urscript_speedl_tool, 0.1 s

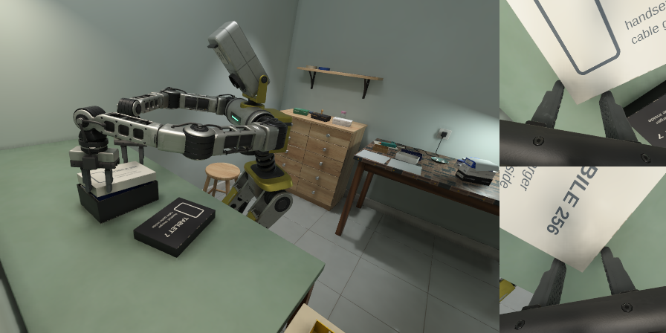R -403 417 845, -1 100 -3, -99 -1 -17, 45. L -409 405 626, -2 100 -5, 98 2 17, 45. Base. Camera 526, 5 41 91, 99 -11 0

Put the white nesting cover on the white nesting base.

speedl(in_tool([-0.021, -0.002, 0.012, 0.00, 0.00, 0.00]), a=5) # right
rq_move(153) # right
speedl(in_tool([0.013, -0.002, 0.012, 0.03, -0.06, -0.01]), a=5) # left
rq_move(153) # left
set_base([0.000, 0.000, 0.00])
